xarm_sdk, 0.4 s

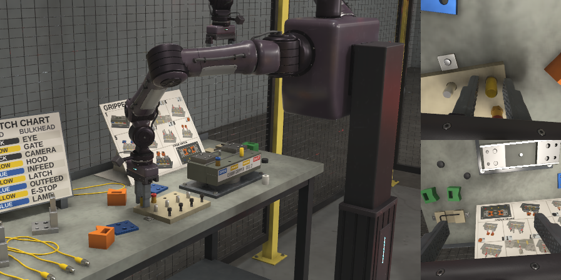R 530 -122 400, 0 0 -100, 0 100 0, 110. L 451 360 22, 0 0 -100, 97 -25 0, 31. Base. Camera -737 1559 657, 59 -76 -25, -79 -62 1
right.set_servo_cartesian([530.4, -122.3, 400.3, -179.9, -0.1, 180.0])
right.set_gripper_position(850)
left.set_servo_cartesian([450.8, 359.8, 22.3, -179.9, 0.0, 75.5])
left.set_gripper_position(237)
base.move(0.0, 0.0, 0.0)

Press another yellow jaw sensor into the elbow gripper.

right.set_servo_cartesian([530.2, -122.2, 400.3, -179.9, 0.0, 180.0])
left.set_servo_cartesian([451.1, 360.3, 22.2, -179.9, 0.0, 75.5])
left.set_gripper_position(0)
base.move(-0.2, 0.0, 0.0)
